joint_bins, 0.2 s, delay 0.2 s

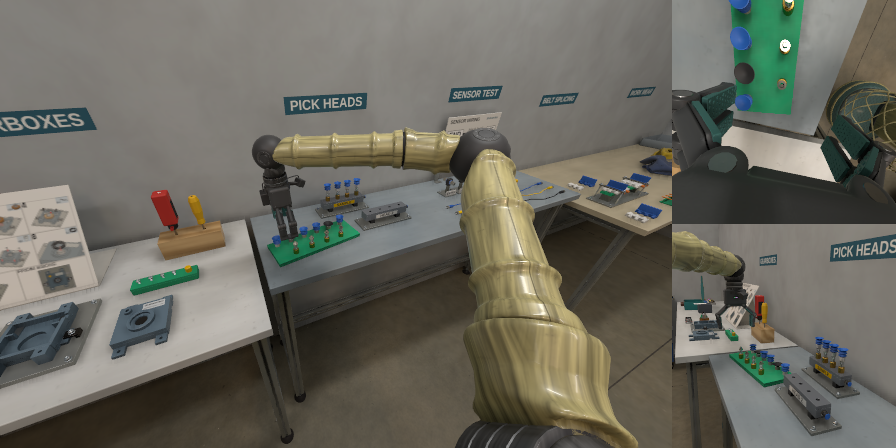R joints 114 45 71 100 -76 -89 -29, 758 -227 994, 0 -6 -100, -99 16 -1, 112. Torso joints 556. Camera 128 -45 1424, 72 -41 -55, -50 -87 0

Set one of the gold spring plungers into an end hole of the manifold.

125 133 131 127 128 129 127 255 128
